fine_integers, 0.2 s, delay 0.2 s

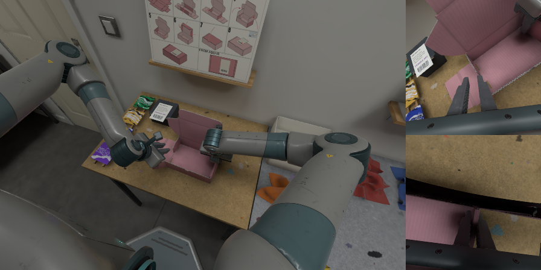R 569 -156 19, 25 -5 -97, 1 -100 6, 12. L 499 73 103, 59 -4 -81, -42 -87 -26, 20. Base. Camera 163 -218 791, 54 19 -82, 34 -94 1
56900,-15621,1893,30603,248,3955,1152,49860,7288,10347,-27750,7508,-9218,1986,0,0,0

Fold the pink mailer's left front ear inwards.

56779,-15767,962,30339,392,3775,714,45433,8139,10493,-25805,14985,-5311,1088,0,-6,2
